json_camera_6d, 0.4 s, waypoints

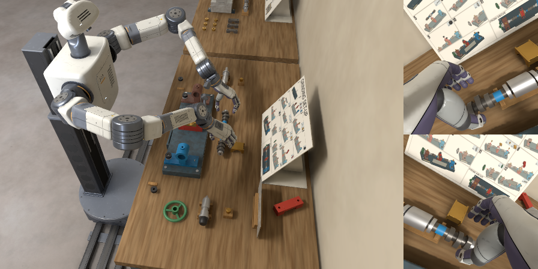R 88 19 1411, 2 54 84, 99 11 -10, 62, tips 15 8 124, 21 85 126, 4 86 126, -13 86 121, -28 88 109. L 116 -120 1546, -2 79 61, -99 -10 10, 61, tips 15 -9 125, 21 -85 126, 4 -85 126, -12 -86 122, -28 -88 110. Base. Camera 1145, 0 -68 -74
{"right": {"position": [0.088, 0.019, 1.411], "rotation": [0.144, -0.833, 0.534, 0.989, 0.108, -0.099], "gripper": 0.062, "thumb": [0.015, 0.008, 0.124], "index": [0.021, 0.085, 0.126], "middle": [0.004, 0.086, 0.126], "ring": [-0.013, 0.086, 0.121], "little": [-0.028, 0.088, 0.109]}, "left": {"position": [0.116, -0.120, 1.546], "rotation": [-0.140, 0.603, -0.786, -0.990, -0.102, 0.099], "gripper": 0.061, "thumb": [0.015, -0.009, 0.125], "index": [0.021, -0.085, 0.126], "middle": [0.004, -0.085, 0.126], "ring": [-0.012, -0.086, 0.122], "little": [-0.028, -0.088, 0.110]}, "base": [0.000, 0.000, 0.000]}

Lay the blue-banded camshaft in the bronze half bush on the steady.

{"right": {"position": [0.089, 0.054, 1.452], "rotation": [0.146, -0.836, 0.530, 0.989, 0.109, -0.101], "gripper": 0.062, "thumb": [0.015, 0.008, 0.125], "index": [0.021, 0.085, 0.126], "middle": [0.004, 0.086, 0.126], "ring": [-0.013, 0.086, 0.121], "little": [-0.028, 0.088, 0.109]}, "left": {"position": [0.116, -0.088, 1.583], "rotation": [-0.141, 0.602, -0.786, -0.990, -0.102, 0.099], "gripper": 0.061, "thumb": [0.015, -0.009, 0.125], "index": [0.021, -0.085, 0.126], "middle": [0.004, -0.085, 0.126], "ring": [-0.012, -0.086, 0.122], "little": [-0.028, -0.088, 0.110]}, "base": [0.000, 0.000, 0.000]}
